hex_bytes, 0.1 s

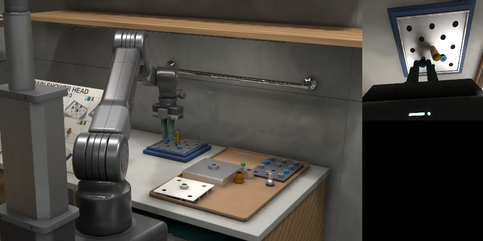R -45 613 1953, 0 100 -1, 85 0 -53, 16. Base. Camera 677, 0 27 96, 100 -1 0

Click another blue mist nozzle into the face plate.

80080080E800800800FF9800800800
